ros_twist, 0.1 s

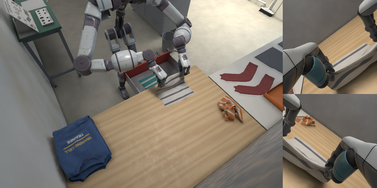R 684 -27 918, 20 2 -98, 97 12 20, 0, tips 21 36 153, 29 56 153, 5 57 152. L 682 175 917, 20 -2 -98, -97 11 -20, 0, tips 21 -41 152, 30 -59 154, 6 -56 152. Base. Camera 1301 -560 1971, -49 28 -83, 50 87 0

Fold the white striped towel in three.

right_twist: {linear: {x: 0.051, y: 0.000, z: 0.002}, angular: {x: -0.04, y: 0.37, z: -0.01}}
right_gripper: {position: 0.000}
right_thumb: {thumb_x: 0.000, thumb_y: 0.000, thumb_z: 0.000}
right_index: {index_x: 0.000, index_y: 0.000, index_z: 0.000}
right_middle: {middle_x: 0.000, middle_y: 0.000, middle_z: 0.000}
left_twist: {linear: {x: 0.051, y: -0.004, z: 0.003}, angular: {x: 0.02, y: 0.42, z: 0.01}}
left_gripper: {position: 0.000}
left_thumb: {thumb_x: 0.000, thumb_y: 0.000, thumb_z: 0.000}
left_index: {index_x: 0.000, index_y: 0.000, index_z: 0.000}
left_middle: {middle_x: 0.000, middle_y: 0.000, middle_z: 0.000}
cmd_vel: {linear: {x: 0.000, y: 0.000}, angular: {z: 0.00}}
